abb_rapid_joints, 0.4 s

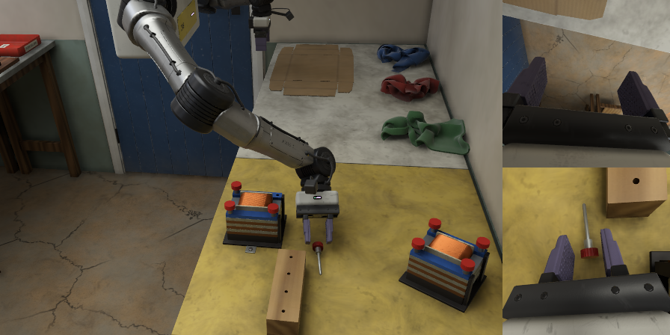R joints 67 57 -109 83 36 -82 -44, 490 -555 41, 8 -76 -64, -99 -10 0, 37. L joints -19 62 8 144 64 -104 44, 263 364 179, 0 0 -100, 0 -100 0, 94. Torso joints 403. Base. Camera 488 -1437 793, -13 83 -54, 99 13 -4
T_ROB_R: MoveAbsJ [67.1,56.5,-109.0,82.9,35.9,-81.8,-44.4], vmax, fine, tool0;
T_ROB_R: g_MoveTo 36.8;
T_ROB_L: MoveAbsJ [-18.6,61.7,7.6,143.9,63.7,-104.0,44.1], vmax, fine, tool0;
T_ROB_L: g_MoveTo 94.0;
Set_torso [402.9];
Set_base [0.0,0.0,0.0];

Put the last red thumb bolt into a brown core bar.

T_ROB_R: MoveAbsJ [65.3,55.1,-109.0,80.4,35.5,-80.3,-43.7], vmax, fine, tool0;
